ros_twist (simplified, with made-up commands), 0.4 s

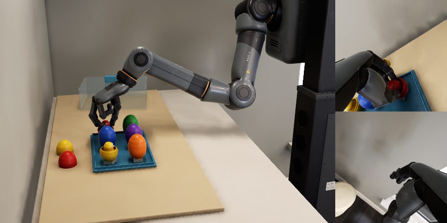R 428 -183 991, 0 0 -100, 100 0 0, 96, tips 17 -13 122, 29 106 123, 6 107 125, -18 107 121. L -49 750 897, -1 3 -100, 11 -99 -3, 20, tips 17 -29 123, 25 -67 124, 6 -65 124, -14 -43 56. Base. Camera -1302 902 1386, 90 -25 -34, -27 -96 -1

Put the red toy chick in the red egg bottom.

right_twist: {linear: {x: 0.000, y: 0.000, z: 0.000}, angular: {x: 0.00, y: 0.00, z: 0.00}}
right_gripper: {position: 0.096}
right_thumb: {thumb_x: 0.000, thumb_y: 0.000, thumb_z: 0.000}
right_index: {index_x: 0.000, index_y: 0.000, index_z: 0.000}
right_middle: {middle_x: 0.000, middle_y: 0.000, middle_z: 0.000}
right_ring: {ring_x: 0.000, ring_y: 0.000, ring_z: 0.000}
left_twist: {linear: {x: 0.000, y: 0.000, z: 0.001}, angular: {x: 0.00, y: 0.00, z: 0.00}}
left_gripper: {position: 0.027}
left_thumb: {thumb_x: 0.000, thumb_y: 0.015, thumb_z: 0.002}
left_index: {index_x: 0.000, index_y: -0.013, index_z: 0.001}
left_middle: {middle_x: 0.000, middle_y: -0.013, middle_z: 0.002}
left_ring: {ring_x: 0.000, ring_y: 0.000, ring_z: 0.000}
cmd_vel: {linear: {x: 0.000, y: 0.000}, angular: {z: 0.000}}
